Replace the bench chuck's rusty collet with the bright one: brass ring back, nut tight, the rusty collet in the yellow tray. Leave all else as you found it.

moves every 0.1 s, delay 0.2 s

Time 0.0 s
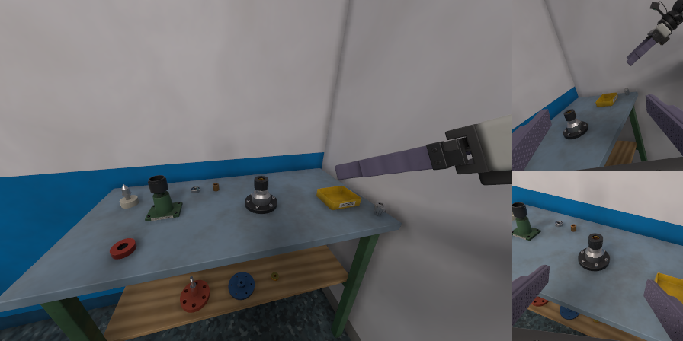C524 R550531325455550574587505550128e636542251 L442523276575507565564514425128e383591216

hold
B500500504
B500500515
B500500529
R499500500 B500500543
L499500499 B500500554
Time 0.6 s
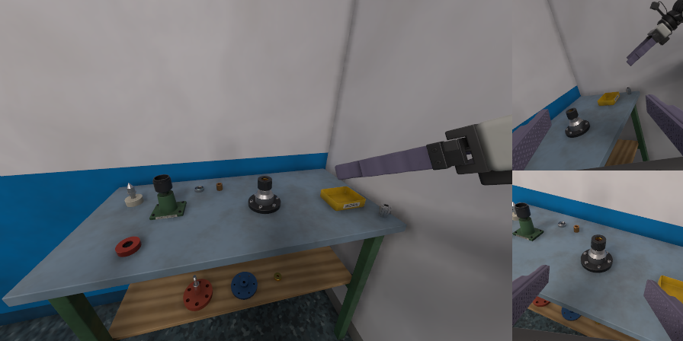C524 R550531325454550574587505550128e636542251 L442523276575507565564514425128e383591215

R499500500 B500500563
B500500569
B500500572
B500500571
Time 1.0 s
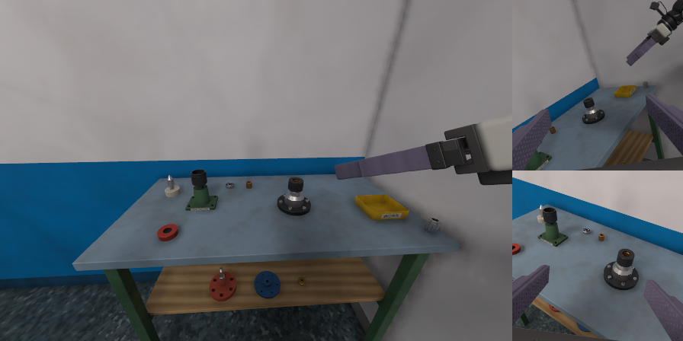C523 R546532326454550573586505551128e634543249 L439524275575507566565514425128e381592217

B500500567
B500500561
B500500552
B500500540
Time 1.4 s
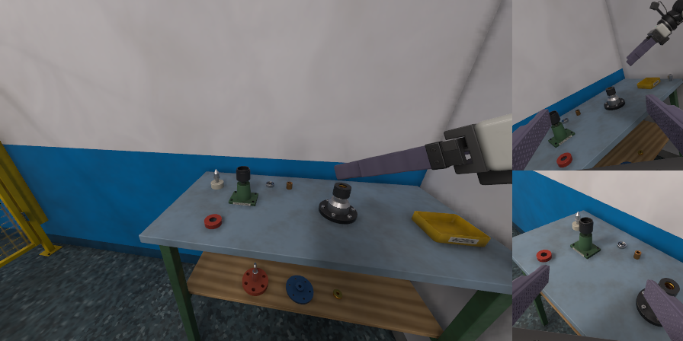C524 R546535324453550573585505552128e636546249 L440527272574507567566514426128e383595213

B500500526
R501500500 L501500501 B500500512
hold
R501500500
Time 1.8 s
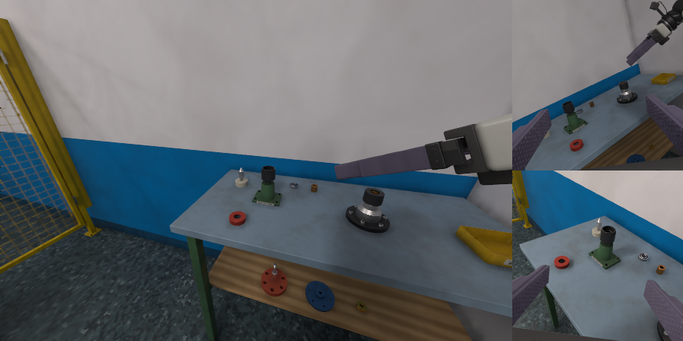C523 R549527326454550574586505550128e636538252 L442519276575507566564514425128e383587216

hold
hold
R497499500495499507500
R494498499489498514496
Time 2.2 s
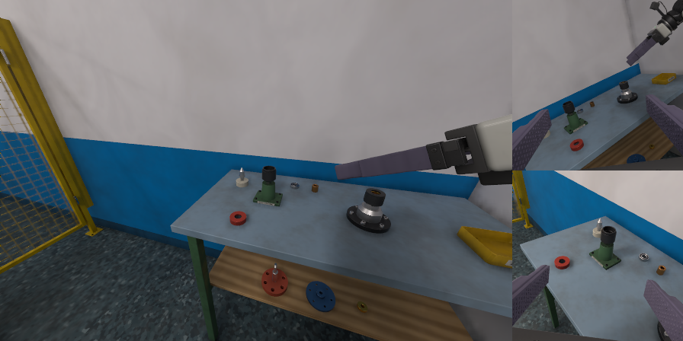C523 R550527326455550574587505550128e636538251 L442519276575507565564514425128e383587216

R491494499483498523500
R489489500478498531493
R491483502474499537500
R494478506473502540500
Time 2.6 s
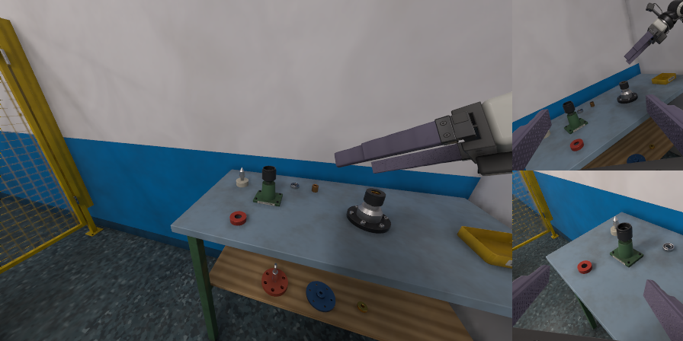C523 R547526325443550565582530549127e636538249 L442519276575507565564514425128e383587216

R498473511473505541500e501505492
R503471515473506541495e500504494
R509470520474508541500e500503492
R514470524474511541497e500502489
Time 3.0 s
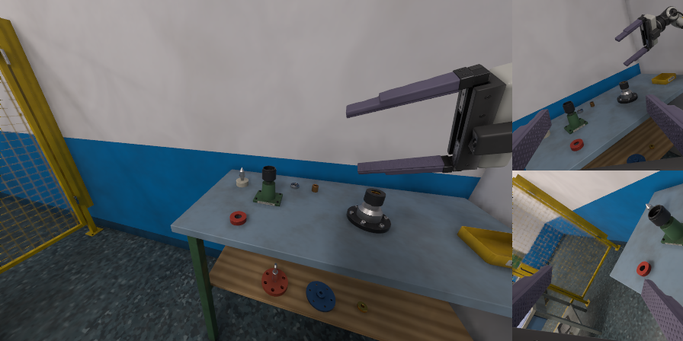C523 R545517328419531550547585523121e636539246 L442519276575507565564514425128e383587216

R520472528475512540500e500501489
R525475532475513540500e500498490
R530478535476515540500
R534482536477516540495
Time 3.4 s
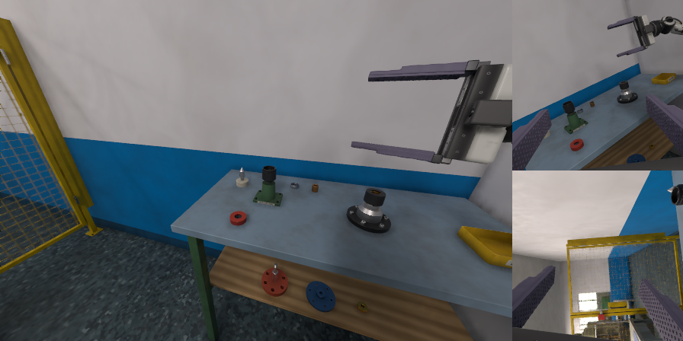C523 R552502340419496558479595478113e636540242 L442519276575507565564514425128e383587216

R538488536479517539500
R540492534480518537497
R541497532481518536500
R541502529483518535500
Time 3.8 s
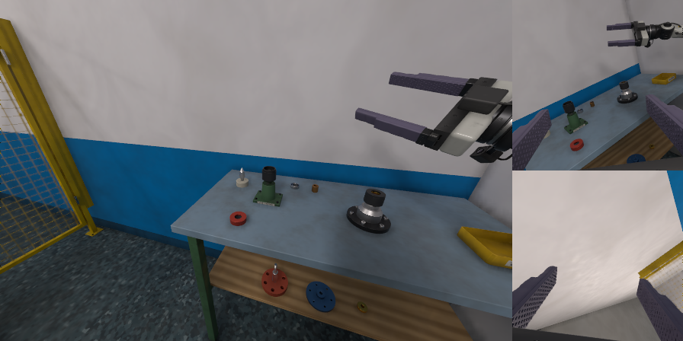C523 R567496356445477580424553463105e636535238 L442519276575507565564514425128e383588216

R542507527484519534500
R542510524485519533495e492471508
R541514520486520532500e492475512
R539518518487520532500e494481517
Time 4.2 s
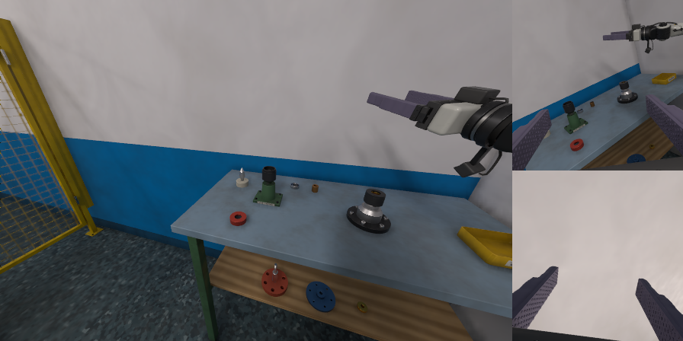C523 R583497367477479595403504477105e633521237 L442519276575507565564514425128e383588216

R536521515487520532500e496488522
R534524512487521531495e498495526
R531528508488521530500e497499529
R527530505489522530500e497501531
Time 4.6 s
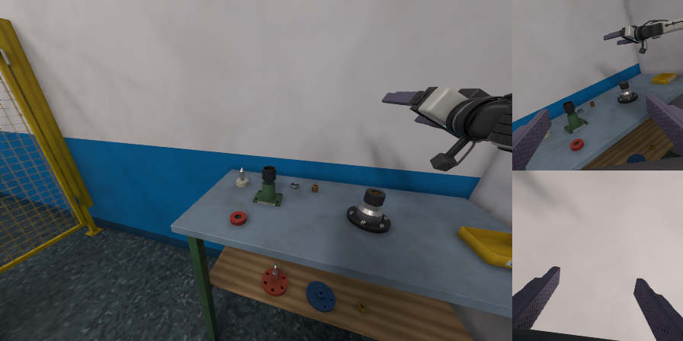C523 R600504376512497599411455510100e631513245 L442519276575507565564514425128e383587216

R523531503489522530500e494498532
R519532501489522529495e490491528
R514533499489522528500e486483524
R509533497489522527500
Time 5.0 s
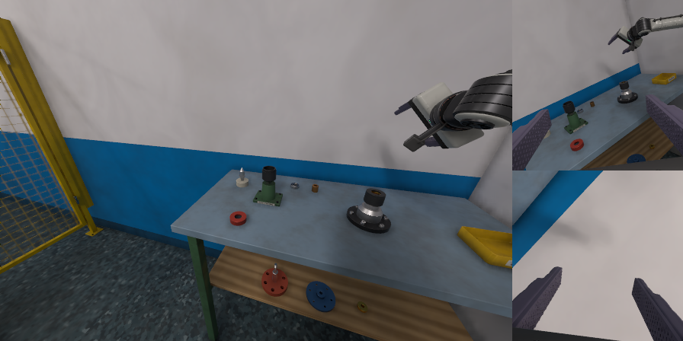C523 R612517378538527588449426544095e629512258 L442519276575507565564514425128e383587216

R504534496489522527500
R499535495488522527495
R494534494488522526500
R489532494487521525500
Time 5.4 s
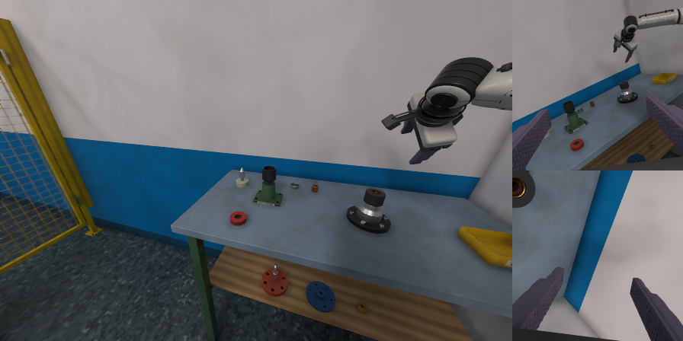C523 R617534377546563563508427568085e622505268 L442519276575507565564514425128e383587216

R484531493487520524500
R480530493486519523495
R478527493485518523500
R476525494485516522500
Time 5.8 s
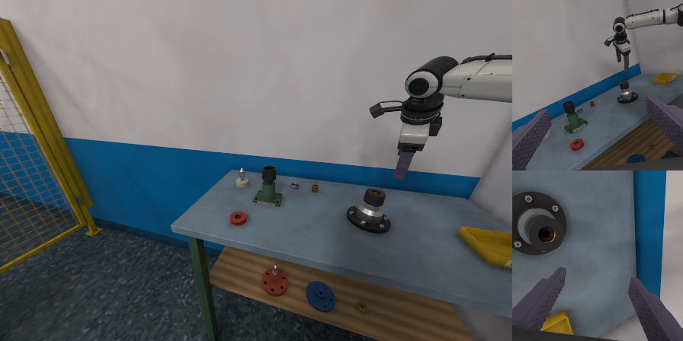C523 R611548374533588534554453569080e614500279 L442519276575507565564514425128e383587216

R477521494487514518500
R479516495489511515500
R484510496491507511500
R490507498494505507497
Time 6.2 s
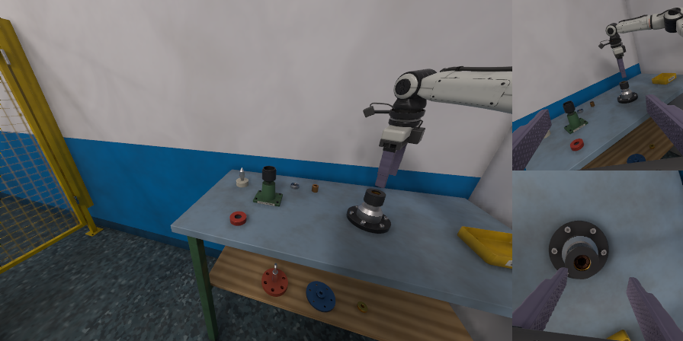C523 R602557371512599510578484561080e605502291 L442519276575507565564514425128e383587216

R495503499497503504497
R499501499499500501497
R500500500500499500497
hold
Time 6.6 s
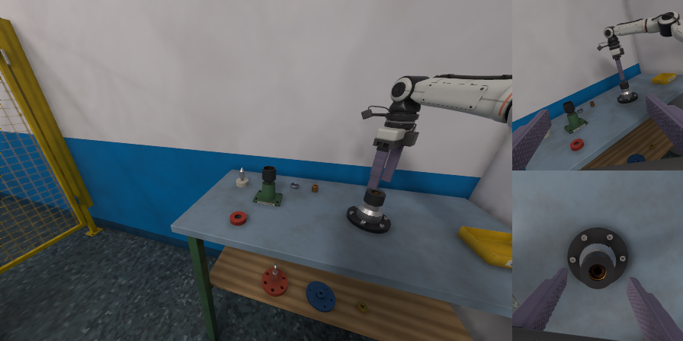C523 R597561370500600500584500555080e601505296 L442519276575507565564514425128e383587216

hold
hold
R500511500500503500495
R500523501500507500500
R500530501500508500500
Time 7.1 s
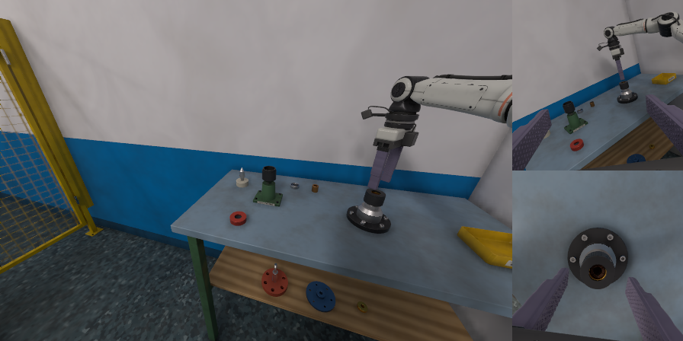C523 R597561371500600500583500555072e601505296 L442519276575507565564514425128e383587216

R500529500500508500500
R500523500500505500500
R500516500500502500500
R500508500
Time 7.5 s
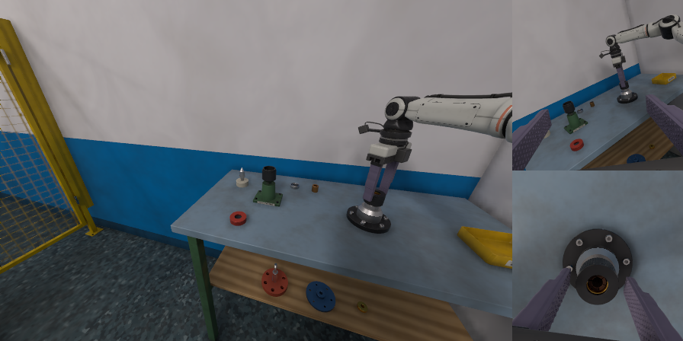C523 R597572371500600500589500546072e604508296 L442519276575507565564514425128e383587216

R500502500
hold
R500500500500500500460
R500500500500500500460
R500500500500500500460
hold
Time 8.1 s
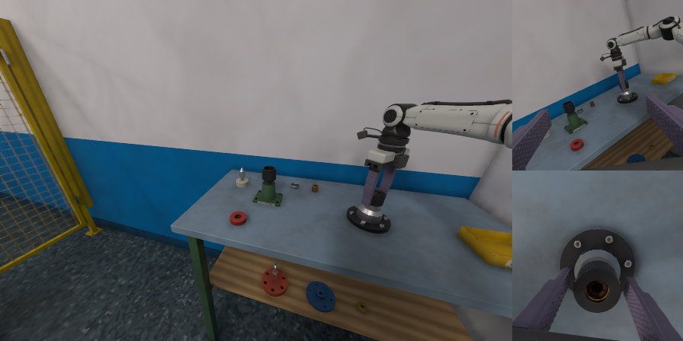C523 R597577371500600500590500544072e605509296 L442519276575507565564514425128e383587216

R500499500500500500460
R500499500500500500490
R500499500500500500490
R500499500500500500490
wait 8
R501498500500478500500
R501498500500456500500
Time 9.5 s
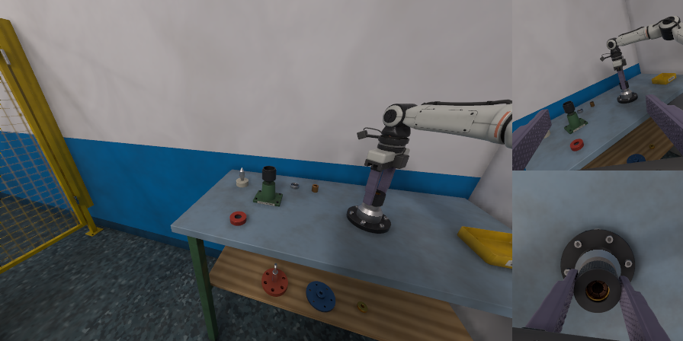C523 R597577371500600500590500544054e605509296 L442519276575507565564514425128e383587216

R501498500500446500500
R500498500500445500500
R500498500500446500500
R500498500500447500500
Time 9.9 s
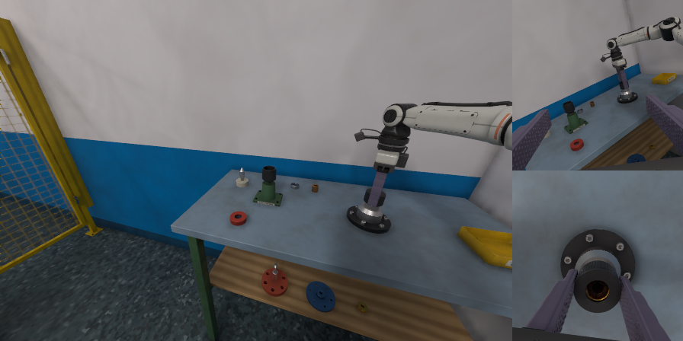C523 R597577370500600500556500583054e606510296 L442519276575507565564514425128e383587216

R500498500500447500500
R500498500500446501500
R500498500500446501500
R500498500500447500500
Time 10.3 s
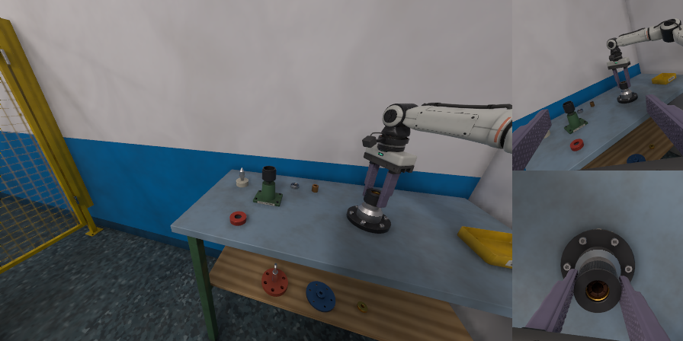C523 R597576371500600500478500598054e607512296 L442519276575507565564514425128e383587216

R500498500500447500500
R500498500500447500500
R501498500500447500500
R501498500500447500500
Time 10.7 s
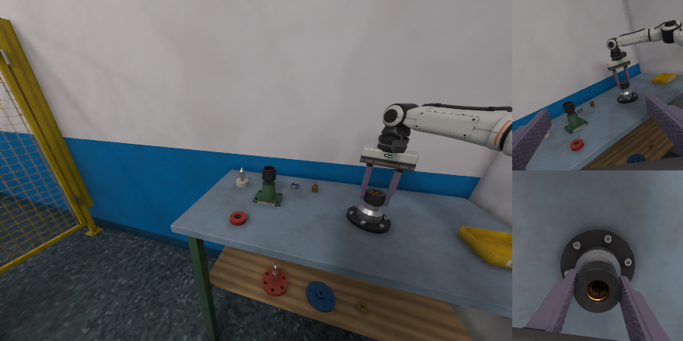C523 R597576371500600500414500551054e608514296 L442519276575507565564514425128e383587216

R501498500500447500500
R501498500500447500500
R501498500500447500500
R501498500500447500500
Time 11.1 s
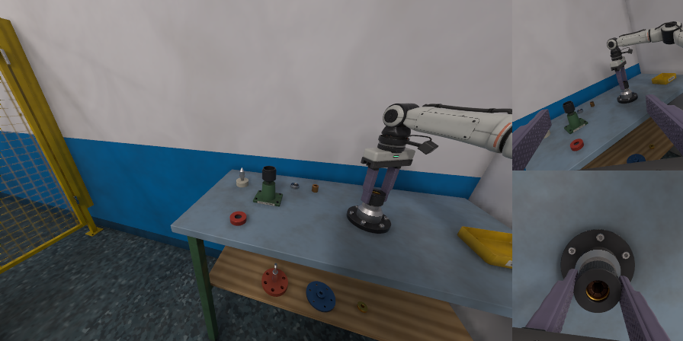C523 R597576371500600500401500483054e608515296 L442519276575507565564514425128e383587216

R501498500500446500500
R501498500500446500500
R501498500500447500500
R501498500500447500500
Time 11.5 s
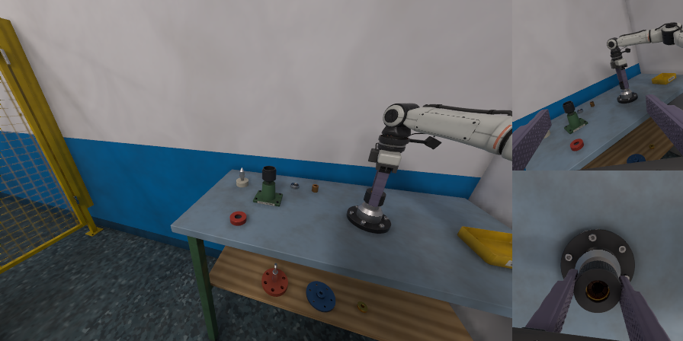C523 R597576371500600500444500417054e609516296 L442519276575507565564514425128e383587216

R501498500500447500500
R501498500500447500500
R501498500500447500500
R501498500500447500500
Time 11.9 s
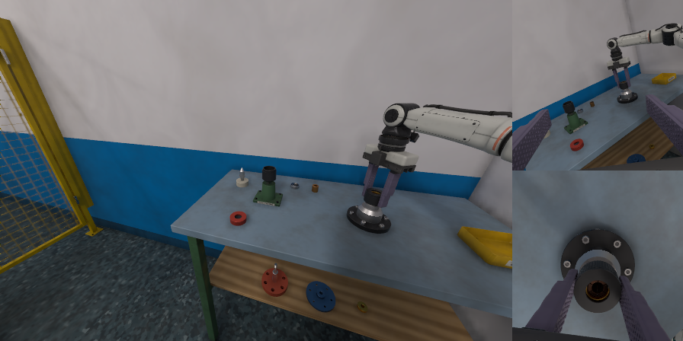C523 R597576371500600500531500405054e609517297 L442519276575507565564514425128e383587216

R501498500500447500500
R501498500500450500514
R501498500500467500509
R501498500500486500500
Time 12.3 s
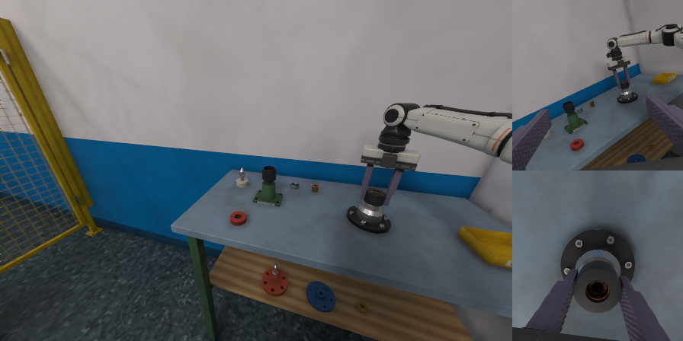C523 R597576370500600500585500448054e609518297 L442519276575507565564514425128e383587216

hold
hold
hold
hold
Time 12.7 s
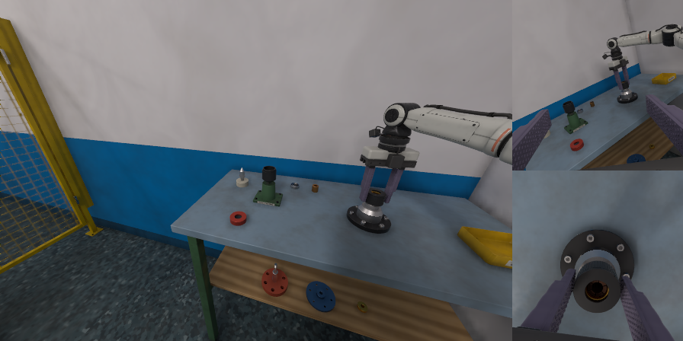C523 R597576371500600500599500487063e609518297 L442519276575507565564514425128e383587216

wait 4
R499501500
hold
R500501500
hold
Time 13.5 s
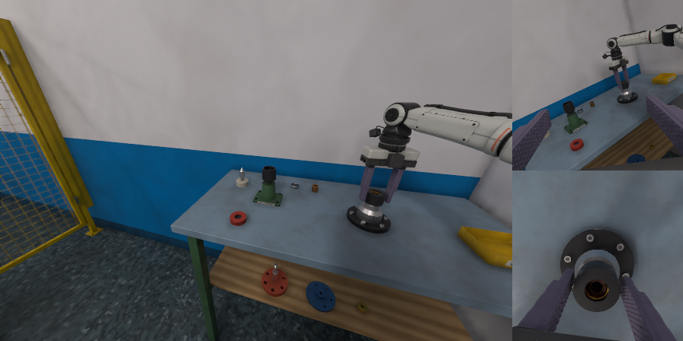C523 R597576371500600500599500486063e609518297 L442519276575507565564514425128e383588216

hold
R500500500500522500500
R500500500500545500500
R499499500500553500500
R500500500500554500500
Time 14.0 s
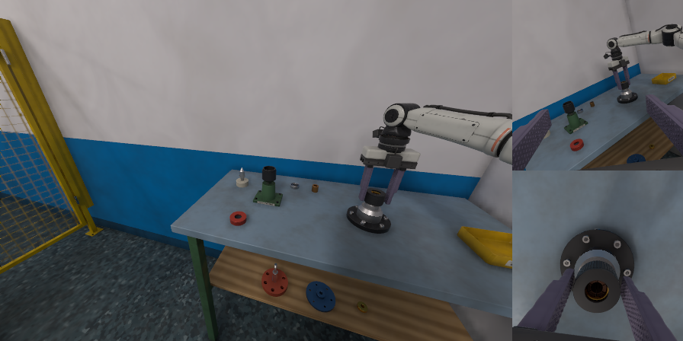C523 R597576371500600500593500464063e609518297 L442519276575507565564514425128e383587216

R500500500500554500500
R500500500500554500500
R500500500500554500500
R500500500499554500500
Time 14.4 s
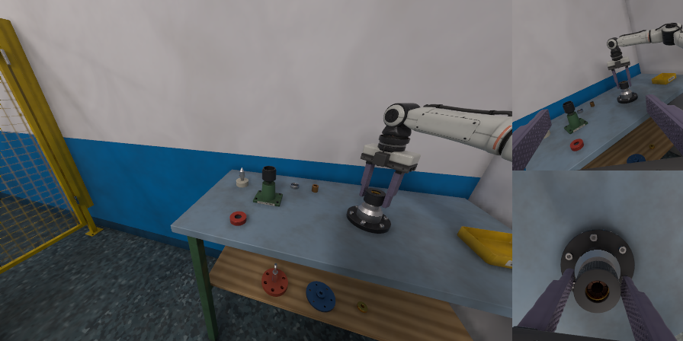C523 R597576371500600500547500412063e609516297 L442519276575507565564514425128e383587216

R500500500499554500500
R500500500500554500500
R500500500500554500500
R500500500500554500500
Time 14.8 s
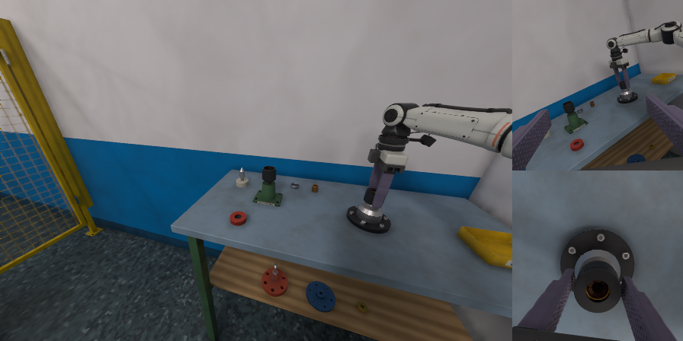C523 R597576371500600500467500406063e608515297 L442519276575507565564514425128e383587216

R500500500500555500500
R500500500500554500500
R500500500500554500500
R500500500500554500500
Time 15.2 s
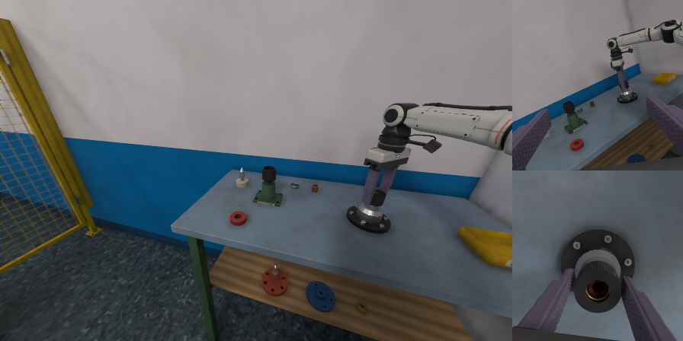C523 R597576371500600500405500470063e608513296 L442519276575507565564514425128e383587216

R500500500500554500500
R500500500500554500500
R500500500500554500500
R500500500500554500500
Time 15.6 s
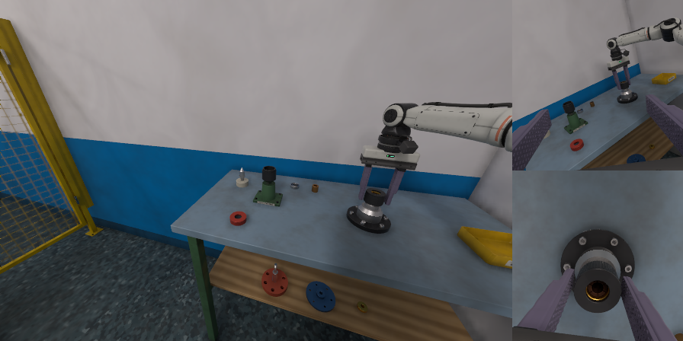C523 R597576371500600500413500549063e607511296 L442519276575507565564514425128e383587216

R500499500500554500500
R500499500500554501500
R500500500500554500500
R500501500500554500500
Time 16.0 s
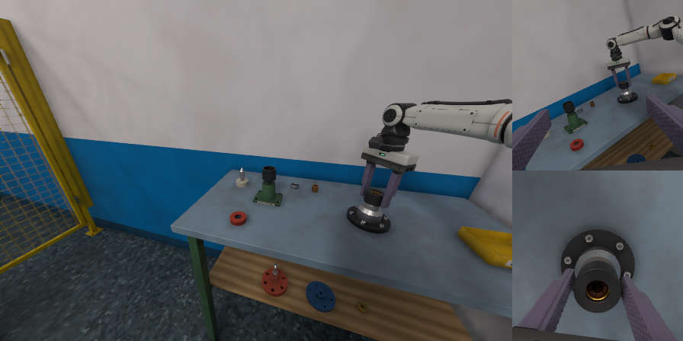C523 R597576371500600500477500597063e605509296 L442519276575507565564514425128e383587216

R500500500500554500500
R500500499500551500460
R500500500501534500460
R500500500500516500460
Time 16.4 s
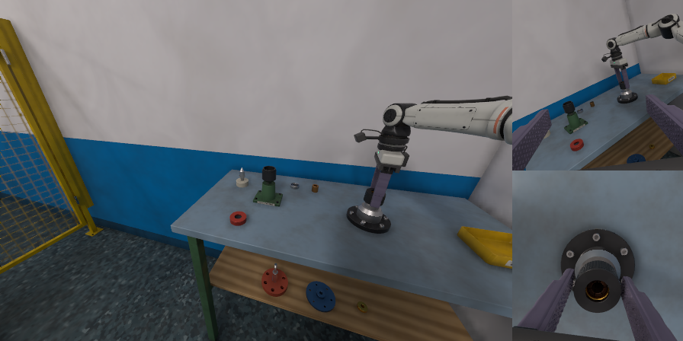C523 R597576371500600500547500588063e604507296 L442519276575507565564514425128e383587216

R500500500500505500460
R500500500500497500490
R500500500500477500490
R500500500500456500490
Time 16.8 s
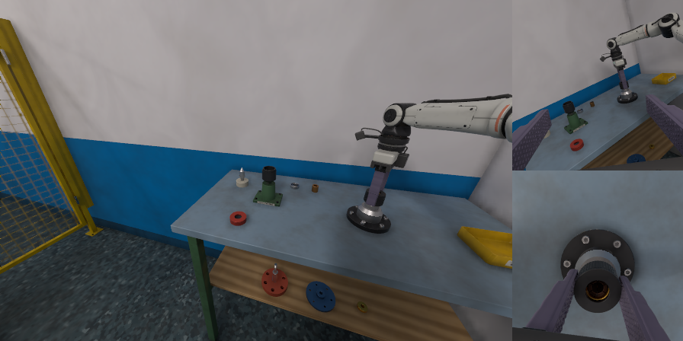C523 R597576371500600500573500569053e603506296 L442519276575507565564514425128e383587216

R500500500500446500500
R500500500500445500500
R500500500500445500500
R500500500500445500500
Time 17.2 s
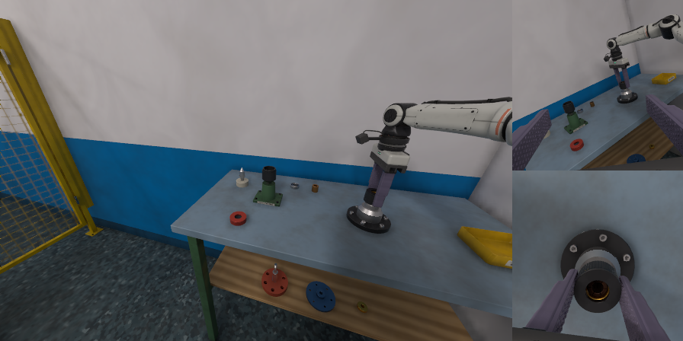C523 R597576371500600500516500599053e604508296 L442519276575507565564514425128e383587216

R500500500500445500500
R500500500500445500500
R500500500500445500500
R500500500500445500500
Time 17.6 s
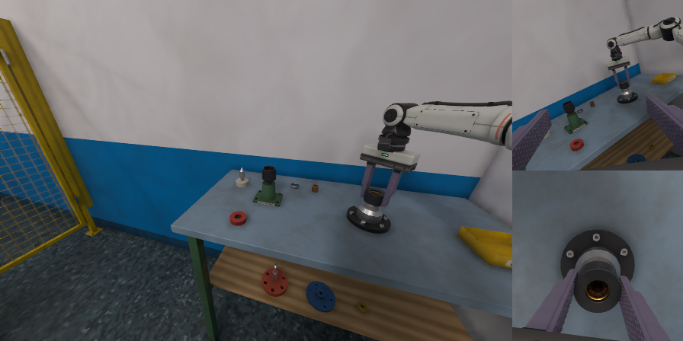C523 R597576371500600500446500584053e606510296 L442519276575507565564514425128e383587216

R500500500500445500500
R500500500500445500500
R500500500500445500500
R500500500500445500500
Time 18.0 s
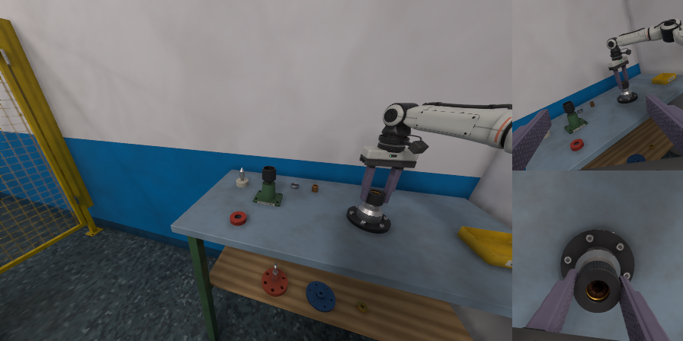C523 R597576371500600500400500506053e607512296 L442519276575507565564514425128e383587216

R500500500500445500500
R500500500500445500500
R500500500500445500500
R500500500500445500500
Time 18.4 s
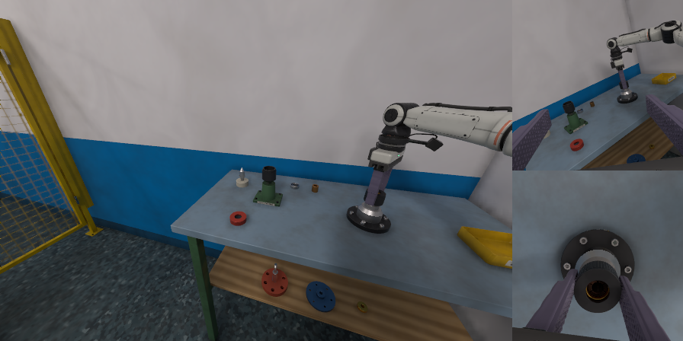C523 R597576371500600500428500430053e608514296 L442519276575507565564514425128e383587216

R500500500500445500500
R500500500500445500500
R500500500500445500500
R500500500500445500500
